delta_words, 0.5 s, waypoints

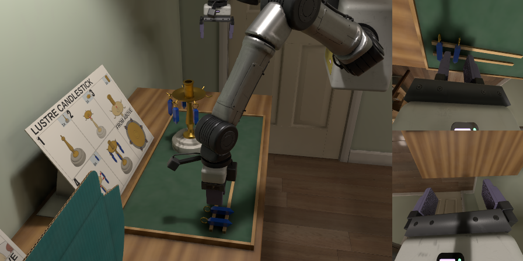R 64 389 1367, -3 100 -3, -100 -3 5, 94. L 32 599 713, 0 100 0, 21 0 98, 30. Base. Camera 676, -1 50 86, 100 3 0

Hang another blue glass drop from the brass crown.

R right 0 L right 15 down 34 near 5 B500500500
